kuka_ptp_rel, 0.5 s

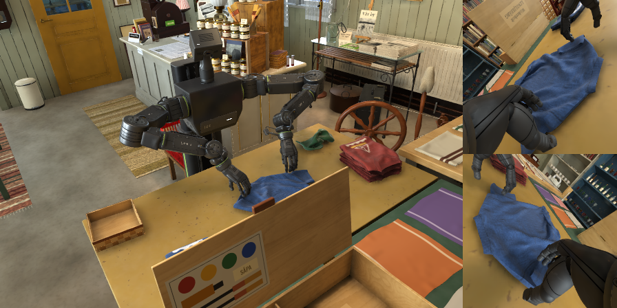R joints 109 49 -124 123 57 -42 58, 477 -120 51, 0 0 -100, 84 54 0, 52, tips 13 7 105, 18 72 105, 3 72 105, -11 73 102, -23 73 92. L joints 97 56 -110 131 49 -56 65, 453 131 51, 0 0 -100, -91 41 0, 53, tips 13 -6 104, 18 -72 106, 3 -72 105, -10 -73 102, -23 -73 92. Torso joints 625. Base. Camera 1439 -671 888, -75 41 -52, 52 85 -8

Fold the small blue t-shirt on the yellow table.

R: PTP_REL {A1 -1.68, A2 -1.14, A3 0.80, A4 0.85, A5 -2.81, A6 -1.19, A7 3.11}
R: GRIP(53.1)
L: PTP_REL {A1 -1.00, A2 -0.04, A3 -0.26, A4 -0.12, A5 -1.38, A6 0.30, A7 0.49}
